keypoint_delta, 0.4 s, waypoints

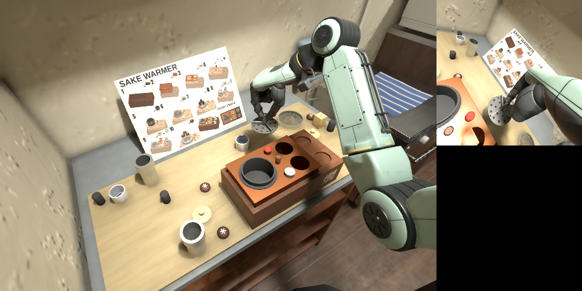R 108 438 539, 0 100 1, -82 -1 58, 0, tips 19 45 148, 21 69 150, 8 54 75, -13 51 67. Base. Camera 651, -5 72 69, 100 7 0

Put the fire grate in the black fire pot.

R472490382504501504497501489t502517494i503483494m500500501r500500500 B500500500
